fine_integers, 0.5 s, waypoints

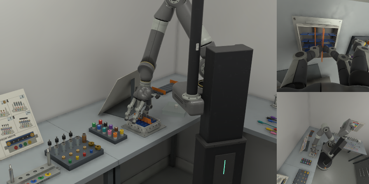R 229 312 78, -5 9 -99, -51 86 11, 0, tips 0 -11 175, 30 99 175, 0 8 177, -30 94 177. Camera -1583 871 976, 89 -26 -37, -28 -96 1
22916,31179,7761,8234,-30026,-1629,0,0,-1147,17473,3034,9922,17482,0,795,17730,-3034,9407,17650

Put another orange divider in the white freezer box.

22931,31290,6511,8239,-30030,-1632,0,0,340,16752,3034,9951,17468,0,-1630,16400,-3034,9414,17644
